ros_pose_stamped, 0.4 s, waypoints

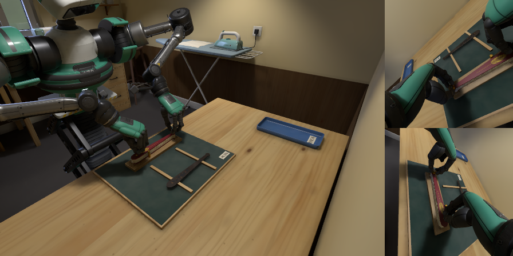R 470 -64 70, 0 0 -100, 64 77 0, 0, tips 15 41 124, 24 50 125, 7 50 126, -10 41 60, -22 40 55. L 469 108 66, -1 1 -100, -100 1 1, 8, tips 15 -34 123, 23 -58 125, 6 -58 125, -10 -41 57, -22 -41 52. Base. Camera 980 -398 508, -54 66 -52, 78 63 -1
right_pose: {position: {x: 0.4700, y: -0.0637, z: 0.0702}, orientation: {x: 0.342, y: 0.940, z: 0.001, w: 0.002}}
right_gripper: {position: 0.0000}
right_thumb: {thumb_x: 0.0152, thumb_y: 0.0410, thumb_z: 0.1244}
right_index: {index_x: 0.0236, index_y: 0.0504, index_z: 0.1253}
right_middle: {middle_x: 0.0066, middle_y: 0.0502, middle_z: 0.1255}
right_ring: {ring_x: -0.0098, ring_y: 0.0412, ring_z: 0.0605}
right_little: {little_x: -0.0215, little_y: 0.0404, little_z: 0.0549}
left_pose: {position: {x: 0.4691, y: 0.1076, z: 0.0655}, orientation: {x: -0.704, y: 0.710, z: 0.007, w: 0.002}}
left_gripper: {position: 0.0085}
left_thumb: {thumb_x: 0.0153, thumb_y: -0.0344, thumb_z: 0.1234}
left_index: {index_x: 0.0234, index_y: -0.0579, index_z: 0.1251}
left_middle: {middle_x: 0.0061, middle_y: -0.0579, middle_z: 0.1251}
left_ring: {ring_x: -0.0103, ring_y: -0.0413, ring_z: 0.0568}
left_little: {little_x: -0.0216, little_y: -0.0406, little_z: 0.0518}
base: {forward: 0.0000, left: 0.0000, turn_left: 0.000}

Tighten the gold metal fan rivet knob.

right_pose: {position: {x: 0.4700, y: -0.0641, z: 0.0703}, orientation: {x: 0.342, y: 0.940, z: 0.001, w: 0.002}}
right_thumb: {thumb_x: 0.0153, thumb_y: 0.0448, thumb_z: 0.1234}
right_index: {index_x: 0.0237, index_y: 0.0488, index_z: 0.1249}
right_middle: {middle_x: 0.0063, middle_y: 0.0487, middle_z: 0.1248}
right_ring: {ring_x: -0.0099, ring_y: 0.0413, ring_z: 0.0602}
right_little: {little_x: -0.0212, little_y: 0.0404, little_z: 0.0549}
left_pose: {position: {x: 0.4680, y: 0.1089, z: 0.0650}, orientation: {x: -0.411, y: 0.912, z: 0.008, w: -0.004}}
left_gripper: {position: 0.0000}
left_thumb: {thumb_x: 0.0154, thumb_y: -0.0459, thumb_z: 0.1200}
left_index: {index_x: 0.0227, index_y: -0.0512, index_z: 0.1230}
left_middle: {middle_x: 0.0062, middle_y: -0.0523, middle_z: 0.1225}
left_ring: {ring_x: -0.0103, ring_y: -0.0435, ring_z: 0.0556}
left_little: {little_x: -0.0216, little_y: -0.0417, little_z: 0.0508}
base: {forward: -0.0001, left: 0.0002, turn_left: 0.000}
